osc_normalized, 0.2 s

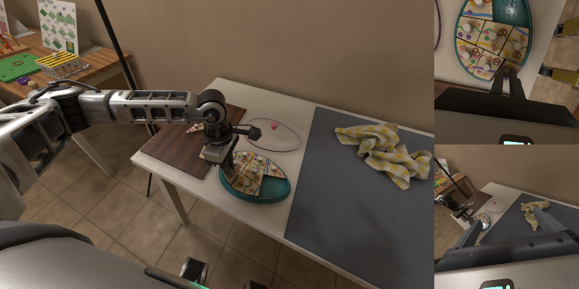R 325 -406 385, 75 49 -44, 54 -84 0, 110. L 381 67 56, -4 -25 -97, -99 15 0, 14. Base. Head 17 49. Camera 114 23 476, 62 19 -76, 29 -96 0

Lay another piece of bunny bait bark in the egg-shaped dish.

[0.000, 0.000, 0.000, 0.000, 0.000, 0.000, -1.00, 0.000, 0.004, -0.062, 0.000, 0.000, 0.000, 0.84, 0.000, 0.000, 0.000, 0.000, 0.000]
